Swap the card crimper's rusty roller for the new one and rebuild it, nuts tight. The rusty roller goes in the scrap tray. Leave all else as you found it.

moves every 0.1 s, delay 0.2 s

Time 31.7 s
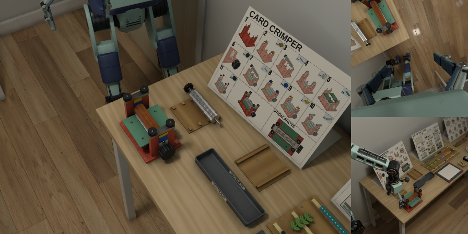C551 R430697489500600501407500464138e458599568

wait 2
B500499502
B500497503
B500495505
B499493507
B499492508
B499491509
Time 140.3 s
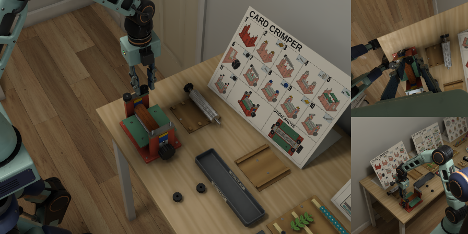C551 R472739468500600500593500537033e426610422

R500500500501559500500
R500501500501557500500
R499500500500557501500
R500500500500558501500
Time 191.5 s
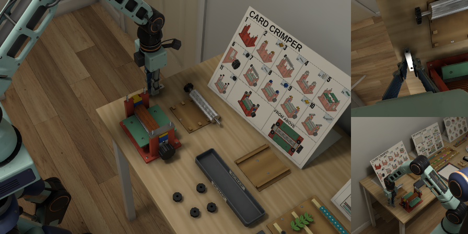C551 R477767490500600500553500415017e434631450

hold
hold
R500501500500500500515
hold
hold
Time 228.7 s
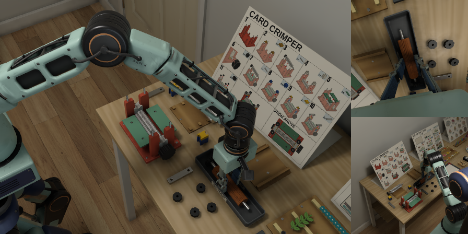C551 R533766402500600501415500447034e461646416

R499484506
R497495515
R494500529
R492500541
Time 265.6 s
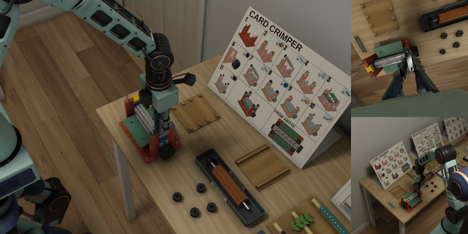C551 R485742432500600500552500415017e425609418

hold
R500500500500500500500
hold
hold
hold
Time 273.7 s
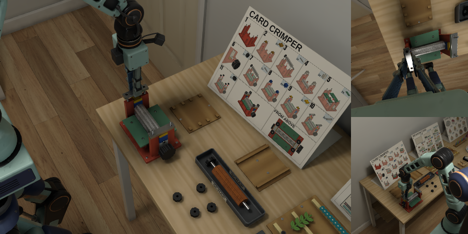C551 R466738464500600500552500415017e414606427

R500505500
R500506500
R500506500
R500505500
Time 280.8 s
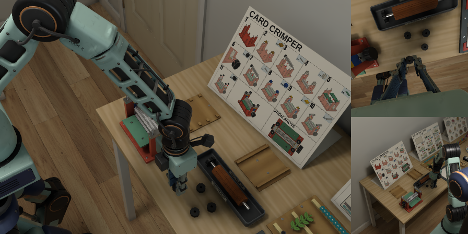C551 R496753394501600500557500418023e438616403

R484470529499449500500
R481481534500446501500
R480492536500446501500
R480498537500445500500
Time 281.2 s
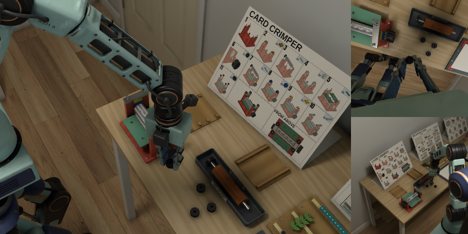C551 R491737404501600500594499466023e425607402

R480500537500445500500
R482501534500446501500
R485501528500451501500
R489500521500457500500
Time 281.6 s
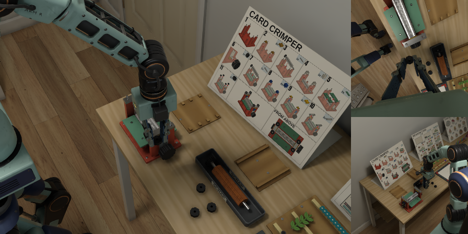C551 R482735420501600500588500547023e419605403

R493500513500470500500
R496500506501485500500
R499500502501494500500
hold
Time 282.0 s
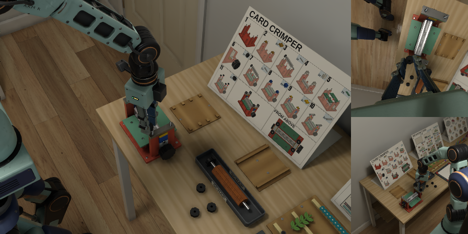C551 R477735429500600499543500590023e418604404

R500500501
hold
R500500500
R502501499
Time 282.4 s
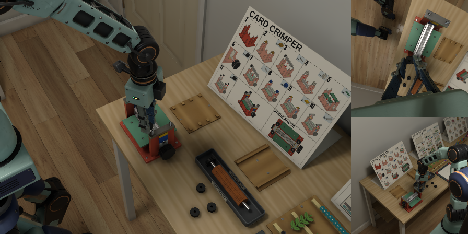C551 R477735430500600500538499592023e418604403

R504501498
R506501497
R505501497
R504502498
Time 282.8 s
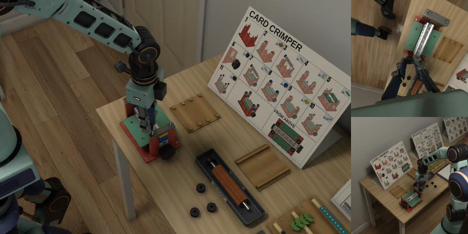C551 R477735430500600500538499592023e418604403

R503504499499500500500
R501505500
R500505500
R500505500
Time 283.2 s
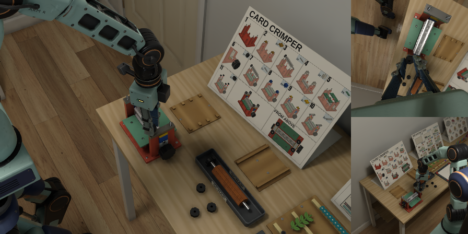C551 R479736429500600500538500592023e420605403

R500506500
R500506500
R500505500
R500500500
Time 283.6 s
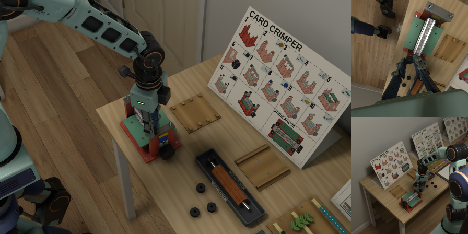C551 R479738429500600500538500592023e422606403

hold
hold
hold
hold
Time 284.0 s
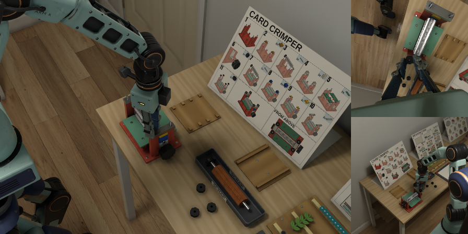C551 R479739429500600500538500592023e422606403

hold
R499500500501523500500
R499501500501546500500
R499501500501553500500
R500501501501555500500
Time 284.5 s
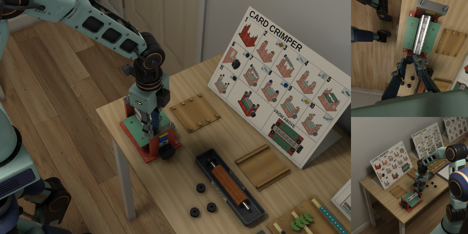C551 R479739429500600500559500580023e422606404

R500501501501554500500
R500501501501554500500
R500501501501555500500
R500501501501554500500
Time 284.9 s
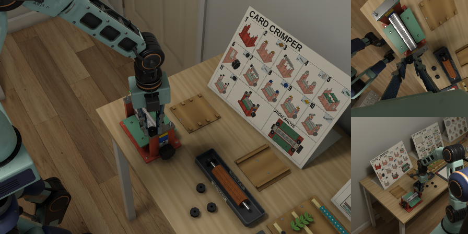C551 R479739428500600499599500511023e421606409

R500501501501554500500
R501501501501555500500
R501501501501554500500
R501501501501553499500
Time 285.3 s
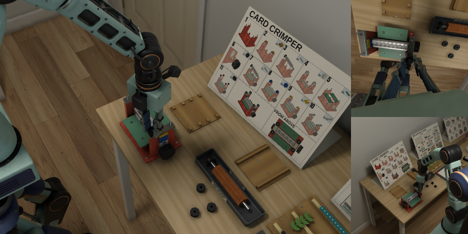C551 R479739428500600499575500433023e420606413

R501501501501554499500
R501501501501555500500
R501501501501554500500
R501501501501555500500
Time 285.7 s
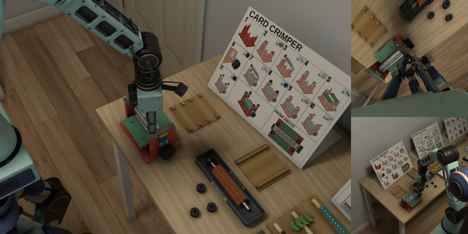C551 R479739429500600499502499400023e418606418

R501501500502555500500
R501501500501554499500
R501501500501554499500
R501501500501554499500
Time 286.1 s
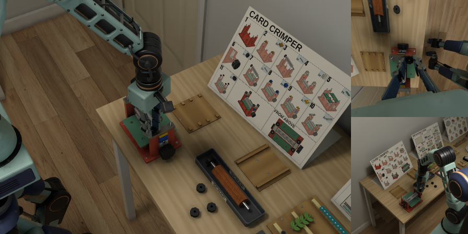C551 R479739429499600500427499432023e418606423

R500501500500553499500
R500501500500554500500
R500501500501554500500
R500501500500550500500
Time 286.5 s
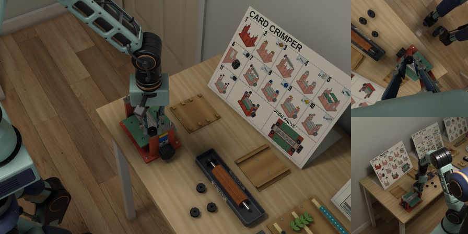C551 R479739429500600500400500507023e416607428

R500501500500532500500
R499501500500510500500
R499501500500502500500
hold
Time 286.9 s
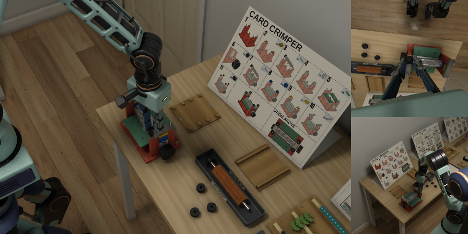C551 R479739429500600500421500561023e415609433

R499501500500500500510
R499501500500499500509
hold
hold
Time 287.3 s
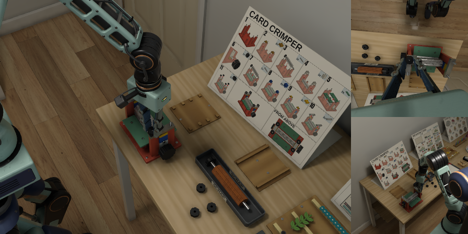C551 R479739429500600500421501562027e415609434

R501500500500496500500
R501500500500476500500
R500500500500453500500
R500499500500444500500
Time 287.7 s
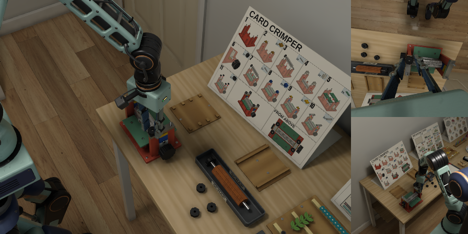C551 R479739429500600500416500555033e415609433

R500499500499442500500
R500500500499442499500
R501500500500442499500
R500500499500442500500
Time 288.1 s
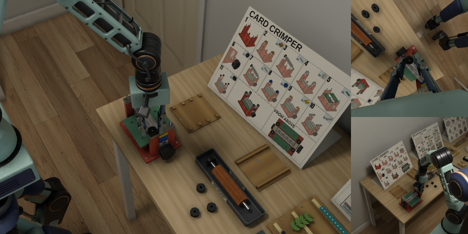C551 R479739429500600500404500473033e416607427

R500500500500441500500
R500500500499442500500
R500499500499442500500
R500499500500442500500
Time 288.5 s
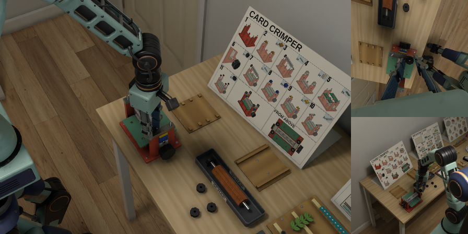C551 R479739429500600500461500408033e418606421

R500500500500442500500
R500501500499441500500
R500500500499442500500
R500500500500442500500
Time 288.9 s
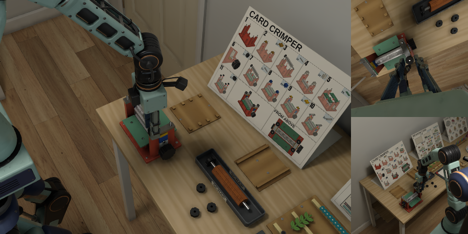C551 R479739429500600500548500412033e419606416

R500500499500442500500
R500500500500442500500
R500500500500442500500
R500500500499442499500
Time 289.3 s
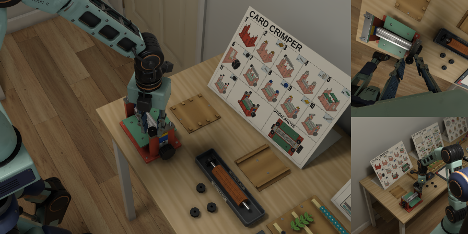C551 R479739429500600500598500482033e420606411

R500500500499441499500
R500500500500441500500
R500500500500443500500
R500500500499442500500
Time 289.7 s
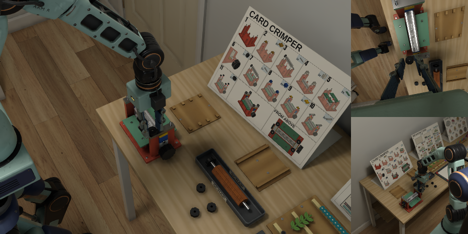C551 R479739429500600500575500566033e421606406

R500500500499446500467
R500500499500466500500
R500500499500488500500
hold
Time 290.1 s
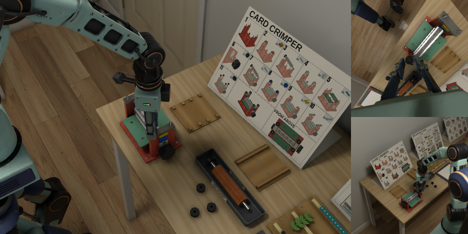C551 R479739429500600500503500600029e423607401

hold
hold
R500500500500505500500
R500500500500525500500
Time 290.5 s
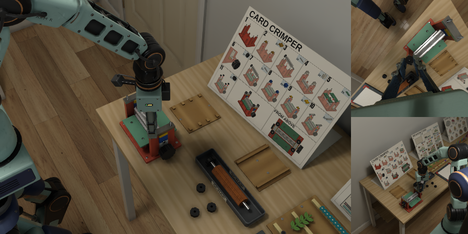C551 R479739429500600500499500600024e423607400

R500500500501547500500
R500500500501557500500
R500500500501559500500
R500500500501559500500
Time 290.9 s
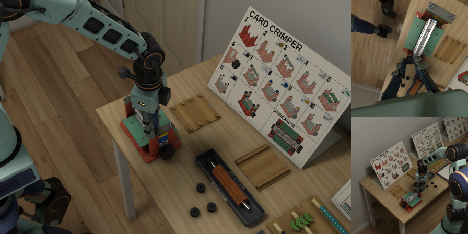C551 R479739429500600500545500589024e423606403

R500500500501559500500
R500500500501559500500
R500500501501559500500
R500500501501558500500
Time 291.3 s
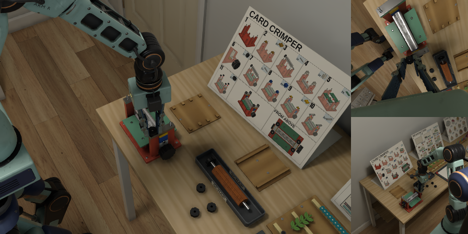C551 R479739429499600500598501519024e421606408

R500500501501559500500
R501500501501559500500
R501500501500558500500
R501500501500559500500
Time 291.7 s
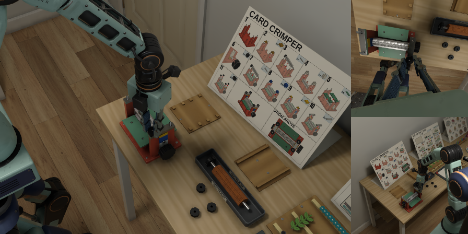C551 R479739429499600500576500435024e420606413

R501500501501559500500
R501500501501559500500
R501500501501559500500
R501500500501558500500
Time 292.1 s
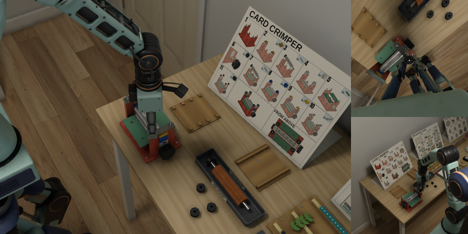C551 R479739429500600500497500400024e419606418

R501500500501558500500
R501500500501559499500
R501500500501558499500
R501500500501558499500
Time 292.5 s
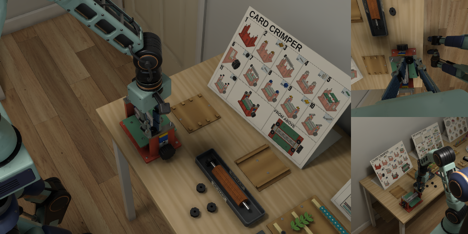C551 R479739429499600499420499440024e418607423

R500500500501559499500
R500500500501559500500e495504518
R500500500500553500500
R500500500499532500500
